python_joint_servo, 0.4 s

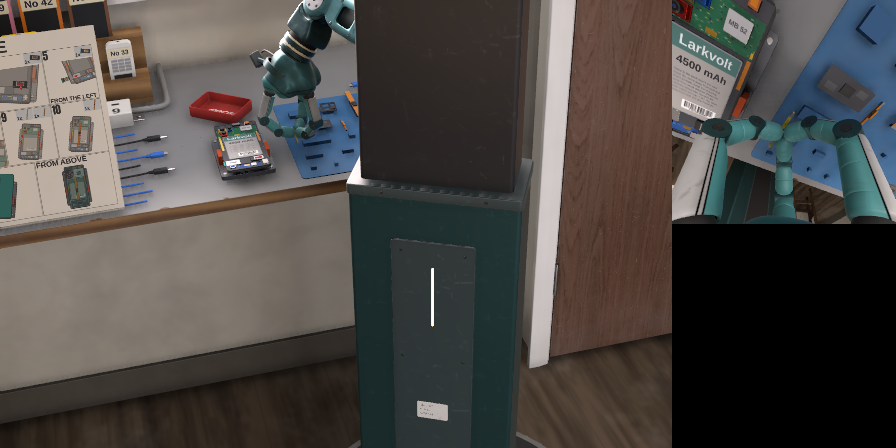R joints -55 4 94 36 -80 115, 232 320 32, 0 -1 -100, 49 -87 1, 2, tips 0 -11 137, 8 4 137, -7 4 137. Torso joints 821. Base. Camera -1395 -237 979, 80 24 -55, 26 -96 -5
arm.servo_j([-0.953, 0.064, 1.633, 0.621, -1.402, 2.005])
arm.gripper.move(0.002)
arm.move_thumb(0.000, -0.011, 0.137)
arm.move_index(0.008, 0.004, 0.137)
arm.move_middle(-0.007, 0.004, 0.137)
torso.move(0.821)
base.move(0.000, 0.000, 0.000)

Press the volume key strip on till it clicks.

arm.servo_j([-1.150, 0.277, 1.363, 0.576, -1.237, 2.135])
arm.gripper.move(0.000)
arm.move_thumb(0.000, -0.006, 0.135)
arm.move_index(0.007, 0.001, 0.135)
arm.move_middle(-0.003, 0.000, 0.133)
